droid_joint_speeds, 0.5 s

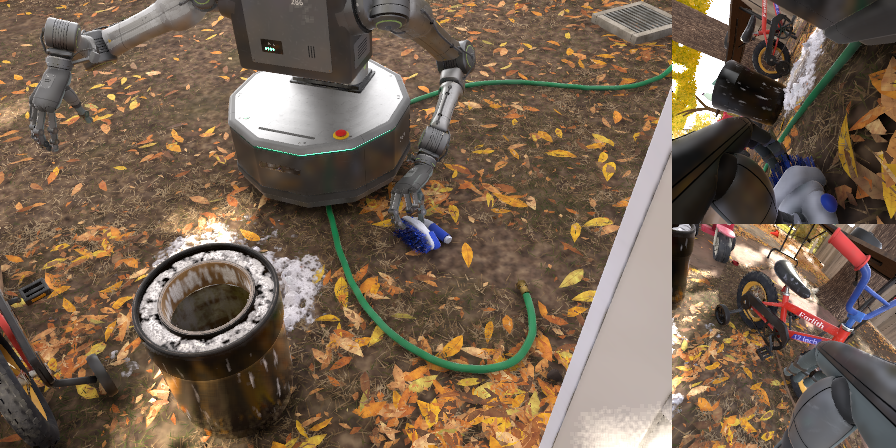R joints 24 63 123 57 -94 35, 567 -452 397, 0 0 -100, 100 0 0, 114, tips 18 -13 147, 25 124 148, 5 125 149, -15 125 145, -33 123 122. L joints -48 21 125 40 -16 -57, 256 398 58, 49 31 -82, -81 52 -28, 62, tips 17 -16 148, 28 -96 149, 7 -95 149, -12 -48 76, -25 -47 69. Torso joints 78. Camera 1436 763 1205, -65 -34 -68, -40 91 -7

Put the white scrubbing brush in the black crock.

[0.00, 0.00, 0.00, 0.00, 0.00, 0.00, 0.00, 0.000, 0.000, 0.000, 0.000, 0.000, 0.000, 0.000, 0.000, 0.000, 0.000, 0.000, 0.000, 0.000, 0.000, 0.000, 0.02, 0.11, 0.12, -0.10, -0.03, 0.27, 0.60, 0.002, -0.008, -0.002, 0.000, 0.010, -0.002, 0.000, 0.009, -0.002, 0.000, -0.002, -0.009, 0.000, -0.004, -0.010, 0.000]
